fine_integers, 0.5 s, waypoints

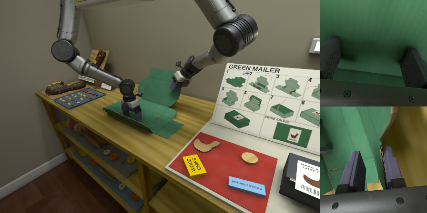R 216 -143 136, -10 63 -77, 91 -26 -33, 29. L 5 15 15, 0 0 -100, -6 -100 0, 90. Base. Camera -560 -604 478, 72 53 -45, 56 -82 -7
21557,-14279,13601,-20699,-13851,-3800,2873,492,1474,1476,-31401,933,21,8981,0,0,0

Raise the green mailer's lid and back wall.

19818,-15098,11778,-18770,-15069,-3550,0,608,1500,490,-31389,1254,15,8980,-8,3,-2
